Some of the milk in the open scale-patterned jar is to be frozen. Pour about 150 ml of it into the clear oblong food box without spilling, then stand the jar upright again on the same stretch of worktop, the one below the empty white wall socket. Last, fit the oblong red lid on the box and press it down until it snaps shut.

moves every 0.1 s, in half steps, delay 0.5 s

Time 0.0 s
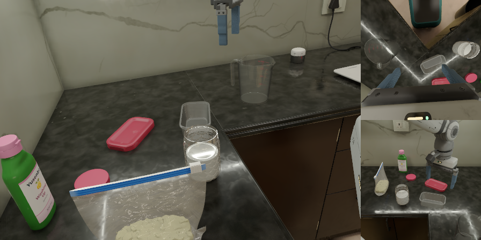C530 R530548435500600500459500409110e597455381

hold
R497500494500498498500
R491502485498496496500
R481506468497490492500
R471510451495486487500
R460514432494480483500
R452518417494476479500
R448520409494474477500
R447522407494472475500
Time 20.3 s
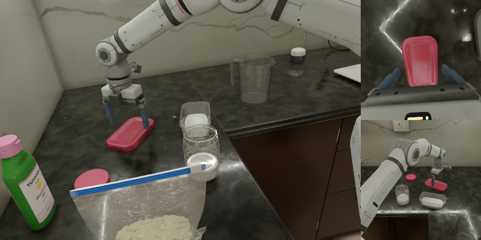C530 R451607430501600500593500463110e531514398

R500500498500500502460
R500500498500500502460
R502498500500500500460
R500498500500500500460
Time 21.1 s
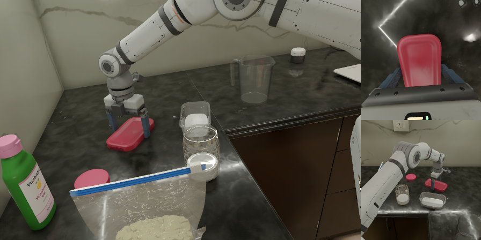C530 R451612430500600500593500463098e530516399

hold
hold
hold
R502486500
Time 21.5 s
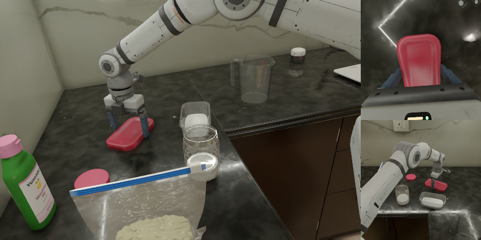C530 R451612430500600500593500463097e530516399

R502468500
R506436501500498500500
R514414501500496500500
R530406505500490500500
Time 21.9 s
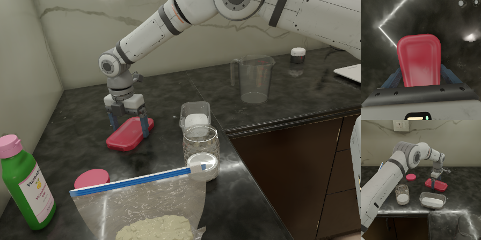C530 R451612430500600500593500463097e530516399

R548416507500486498500
R568438508500478498500
R583460510500474500500
R589478511500472500500
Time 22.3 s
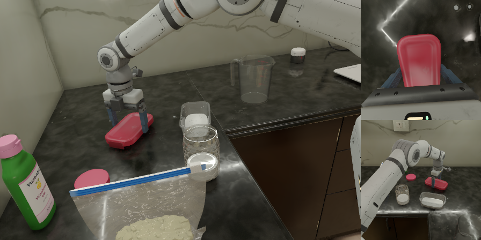C530 R452604430500600500593500464097e533509398

R585488510500472498500
R564496506500478498500
R542500504498486498500
R520502502
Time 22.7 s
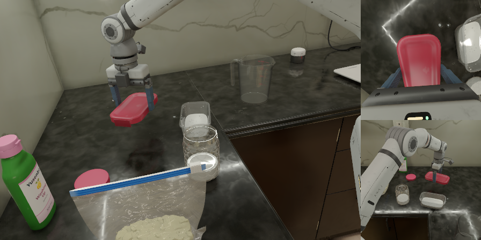C530 R462589431500600500597500475097e543493397

R506502503500498500500
R500500500
hold
hold
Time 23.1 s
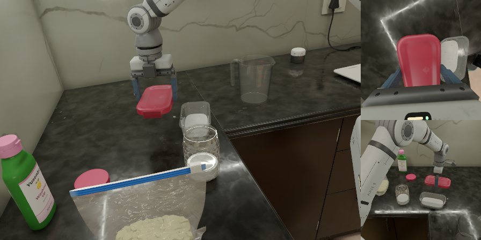C530 R478586432500600500600500492097e551484397

hold
R510502497498500498500
R527504494497500494500
R551510493495500489500
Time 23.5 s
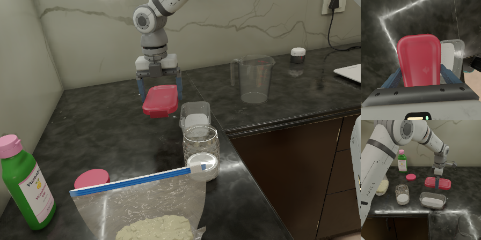C530 R479587433500600500600500494097e552483397

R571516489491500485500
R582520486490500483500
R582522486492500483500
R563526490493500487500
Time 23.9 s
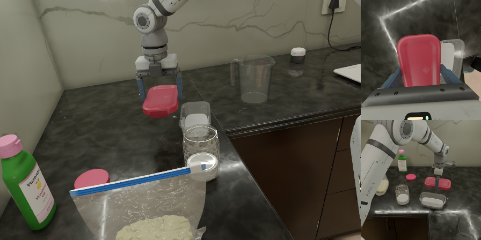C530 R481587432501600499600499494097e552483397

R541526492497500492500
R519520494498500496500
R507514495
R503506492
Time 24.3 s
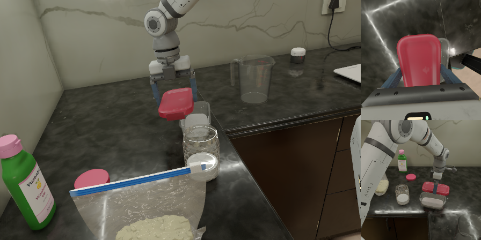C530 R495590430511599493599489494097e556480398

R503502490
R505500490502500502500
R507500493502500504500
R509500495503500506500
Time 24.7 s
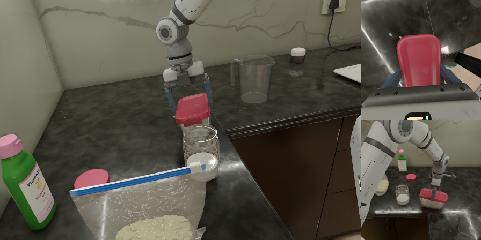C530 R502595428516598491599484494097e556480398

R508502497505500509500
R506504497505500509500
R504506496505500509500
R504508498505500511500
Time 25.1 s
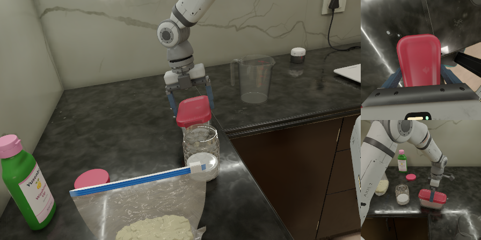C530 R503596426515599492599485494097e557479397

R504510498507500511500
R502506498505500511500
R502504498505500509500
R500502500503500506500
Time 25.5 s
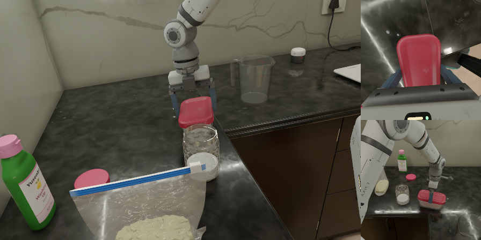C530 R504597426509599495599491494097e560476396

R500500500
hold
hold
R500502500
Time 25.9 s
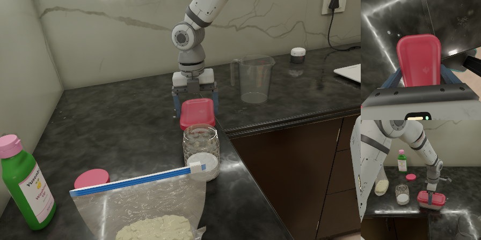C530 R505598425502600499600498494097e562474395

R500508500
R500514500
R500516500
R502520500
